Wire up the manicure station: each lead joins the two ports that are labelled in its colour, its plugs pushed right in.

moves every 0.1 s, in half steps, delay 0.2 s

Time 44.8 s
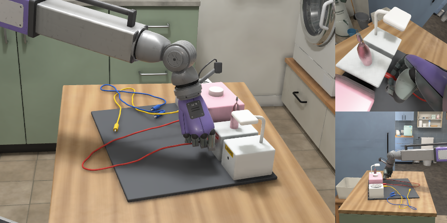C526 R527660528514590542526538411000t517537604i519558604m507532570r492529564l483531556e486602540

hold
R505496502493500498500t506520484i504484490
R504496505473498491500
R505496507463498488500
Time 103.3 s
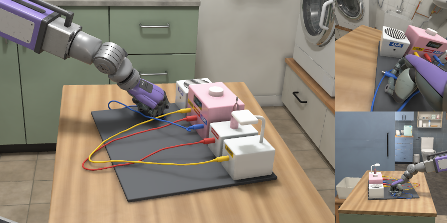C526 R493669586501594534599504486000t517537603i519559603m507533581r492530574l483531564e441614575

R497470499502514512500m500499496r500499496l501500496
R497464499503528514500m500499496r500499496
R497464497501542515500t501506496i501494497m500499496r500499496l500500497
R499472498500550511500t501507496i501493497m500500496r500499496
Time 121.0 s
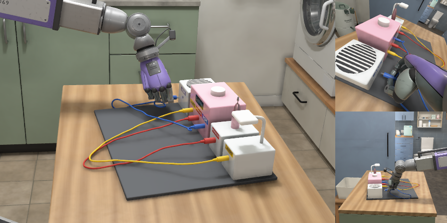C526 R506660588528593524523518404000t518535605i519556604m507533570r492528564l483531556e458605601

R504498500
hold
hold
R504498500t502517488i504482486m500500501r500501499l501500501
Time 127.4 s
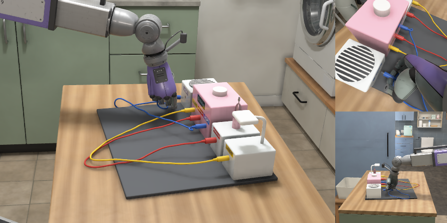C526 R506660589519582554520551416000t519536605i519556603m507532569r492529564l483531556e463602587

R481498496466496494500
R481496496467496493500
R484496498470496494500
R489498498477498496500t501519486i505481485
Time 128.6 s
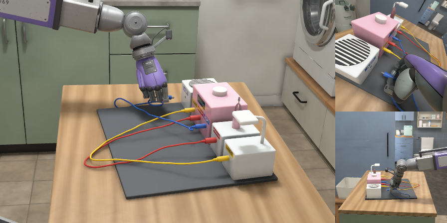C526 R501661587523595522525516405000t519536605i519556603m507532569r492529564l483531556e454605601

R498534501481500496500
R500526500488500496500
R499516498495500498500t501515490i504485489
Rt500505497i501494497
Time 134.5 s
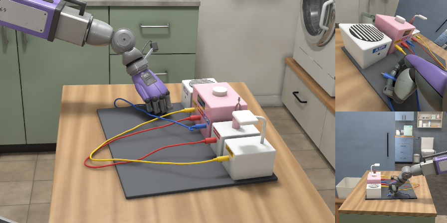C526 R501668588520596519558504419000t519534605i520554603m507534582r492530574l483531566e447613598

R499460498517506511500m500499496r500499496l501499496
R493454498516520509500m500499496r500499496l501500496
R491460499512532508500m500499496r500499496
R493478498506542504500m500499496r500499496l500500498
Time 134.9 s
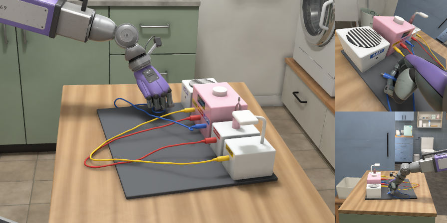C526 R501663587515595527555514417000t518535606i520555603m507532577r492529570l483530561e450605595

R500494500500542500500
R505504502497530499500m500500497r500500497l500500499
R509506501497516499500
R506504500
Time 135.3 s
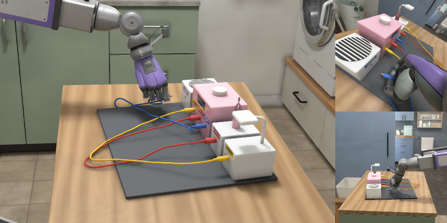C526 R500659587521594525529518406000t517535606i520555603m507531573r492528566l483531558e454603600

Rm500501498r500501498
hold
hold
hold
hold
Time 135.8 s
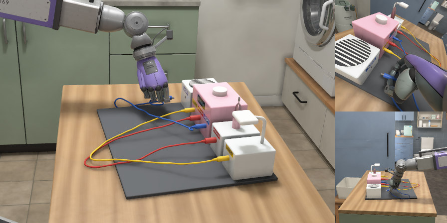C526 R502660587523595523525517405000t517535606i520555603m507532570r492529564l483531557e455604600

hold
R507500502501502497500
R516500502502506495500
R526500505502508493500
R530500506503510490500
R528500506502508493500
R521498505
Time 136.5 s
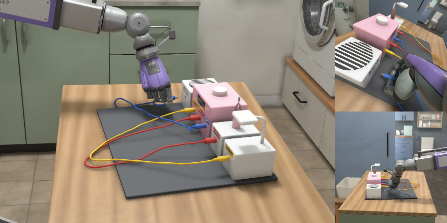C526 R506660588527593523522517404000t517535606i520555603m507532570r492529564l483531557e458605602

R511498502
R504498500501500497500
hold
hold
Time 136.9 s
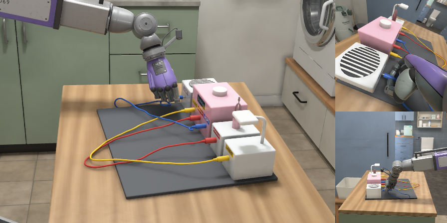C526 R510660589530592523520518404000t517535606i520555603m507532570r492529564l483531557e461605602

R502500499t502515489i503485489
R507498502t503519485i504481484
R511498502503500501500t503520485
R509498501515500505500r499500498
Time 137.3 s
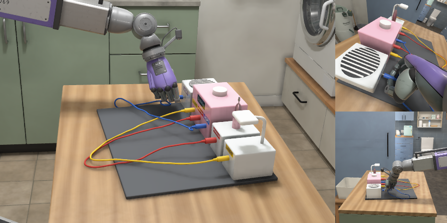C526 R510660589531592523520518404000t517535606i520555603m507532570r492529564l483531557e461605602

R504500500529500508500
R504502500536500510500
R504500500538500511500t505520484i504482486
R506500500538498511500
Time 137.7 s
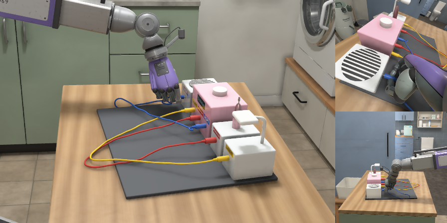C526 R511660590528589535518531407000t516535606i520554602m507532570r492529564l483531557e464603596

R506500500533498509500
R507498502507498502500
R506498504481500496500
R504498505467500491500
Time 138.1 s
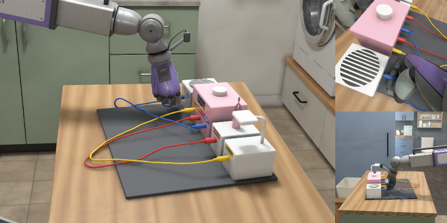C526 R511660590522580555516553417000t515535607i520554602m507532570r492529564l483531557e467602588

R506500504462500491500
R506500504462498489500
R506498504462500489500
R507498506462500489500
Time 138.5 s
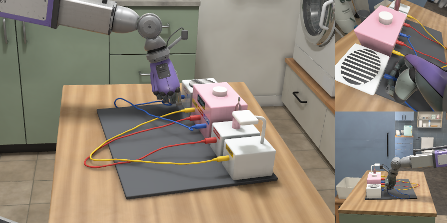C526 R511660589527589536518532407000t515535606i520554602m507532570r492529564l483531557e464604598

R507500506467500491500
R506500504490500497500
R507502502519500505500
R507502502534500510500
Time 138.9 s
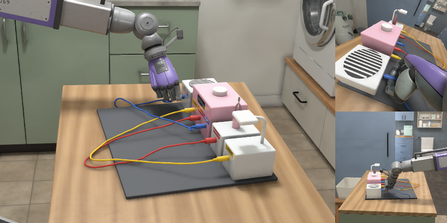C526 R511660589533593514520508402000t515535606i520554602m507532570r492529564l483531557e462607606

R509500501538498511500
R507500502538498511500
R507500502538500511500
R507500502537500512500
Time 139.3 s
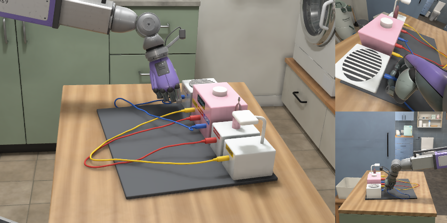C526 R511660590527588539518535408000t515535607i520554602m507532570r492529564l483531557e465603596

R509500501534498510500
R507500502524498506500
hold
hold
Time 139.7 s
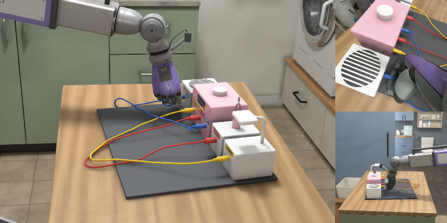C526 R512660590522580556515554417000t515535607i520554602m507532570r492529564l483531557e468602586

hold
R500500500
R496500500
hold
hold
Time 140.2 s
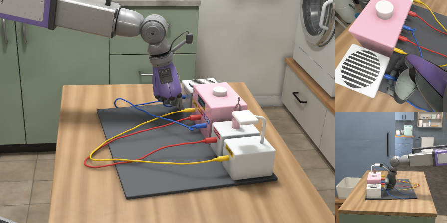C526 R511660590521578558515556419000t516535607i520554602m507532570r492529564l483531557e468602586

hold
R500498500486500497500
R503498501469500493500
R503498503462500491500
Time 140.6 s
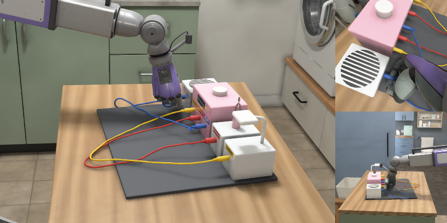C526 R511660590521579558516555418000t516535607i520554602m507532570r492529564l483531557e467602587

R503498503462500489500
R506498504463500488500
R506498504462500489500
R503498503462500489500
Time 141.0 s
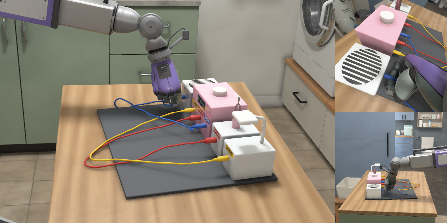C526 R512660590527590536519531407000t516535607i520554602m507532570r492529564l483531557e464604599

R503498503467500491500
R503500503492500497500
R504500500519500504500
R504500499533500509500
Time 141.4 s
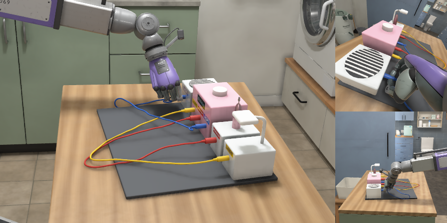C526 R512660589532594514520508402000t516535607i520554602m507532570r492529564l483531557e462607606

R504498499538500511500
R504500499538500511500
R504498499534500510500
R504498500508498503500
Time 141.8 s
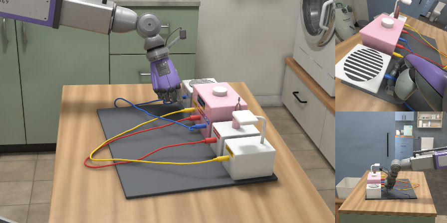C526 R512660590528589535518531407000t516535607i520554602m507532570r492529564l483531557e465603596

R503496501481498495500
R503496503467500491500
R503498503466500490500
R503498503476500494500
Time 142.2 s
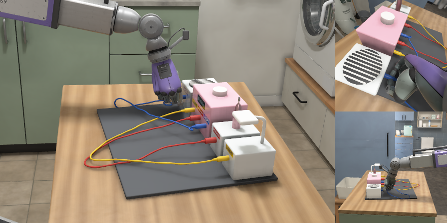C526 R512660590527589536519531407000t516535607i520554602m507532570r492529564l483531557e465604599

R503498503490500497500
hold
hold
R500498500t503517489i503485490r500500499
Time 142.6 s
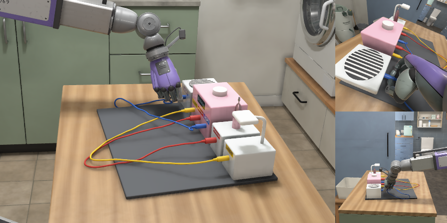C526 R512660590531592524520518404000t516535607i520554602m507532570r492529564l483531557e463605603

Rt501506496i501495497
R498498501t500499500i500501500r499500500
Rr499500500
R500500500t501499499r500500499
Ri500500499r500500499
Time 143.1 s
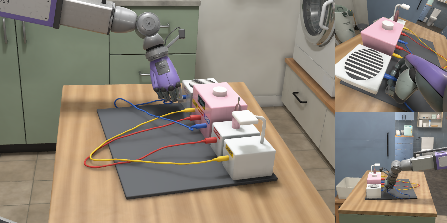C526 R512660590531592523520518404000t515534608i520556603m507532570r492529565l483531557e463605603

Rt501497499i500502500
R497496499t500494498i498508502m500500504r500500503l500500503
R495490498t500492498i498511503m500501507r500499505l500500505
R488480496t501497498i498508502m500502508r500502509l500501510
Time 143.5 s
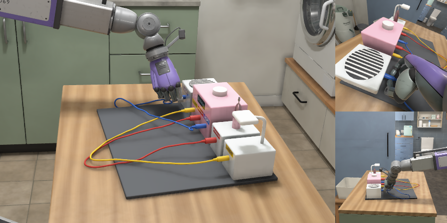C526 R512660590531592523520518404002t516529606i519561604m507532572r492529566l483531558e463605603

R470466490498498501500t502501499i500503501m500501505l500501506
R453454484499494503500t501504499m500500507r500501504
R442442477497478508500i500499500m500501506r499501503l500500504
R438436472494464513500t500499500i499502500m499503507r499501504l500501505
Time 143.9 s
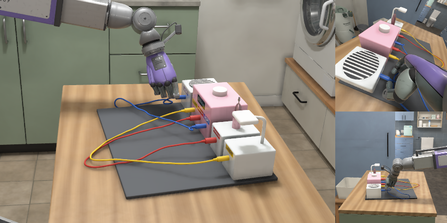C526 R507654588529593523521517404006t517528604i518566605m507533579r492530574l482531565e458600601

R444436472484452515500t500494500i499506500
R456444476474452510500t500491502i499509500
R472458483471462503500t499490502i499510500l500501502
R483474489476476499500t499491502i499508501m500500501
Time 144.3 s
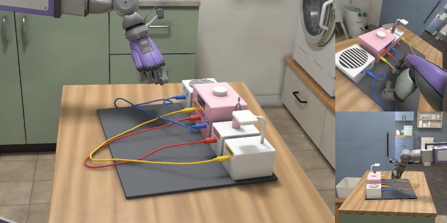C526 R495641583514597520548510413014t517524605i517572605m506536586r491531578l482532569e446589596

R494490496488490496500l500500501
hold
hold
hold
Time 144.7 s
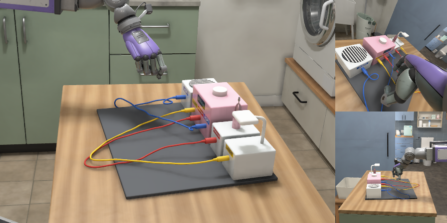C526 R493638581514598510557500418027t516516607i516580606m506536587r491531579l482532570e442588596

hold
R497498499
hold
hold
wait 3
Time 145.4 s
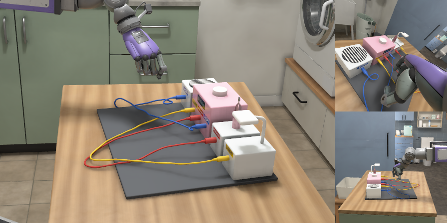C526 R493638581514598510557500418027t516516607i516580606m506536587r491531579l482532570e442588596

hold
hold
hold
hold
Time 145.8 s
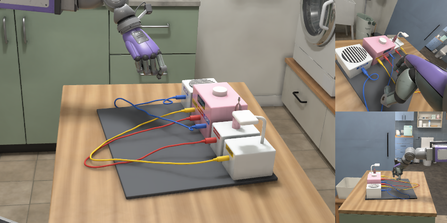C526 R493638581514598510557500418027t516516607i516580606m506536587r491531579l482532570e442588596

hold
hold
hold
hold
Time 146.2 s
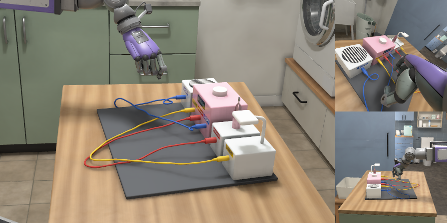C526 R493638581514598510557500418027t516516607i516580606m506536587r491531579l482532570e442588596

done
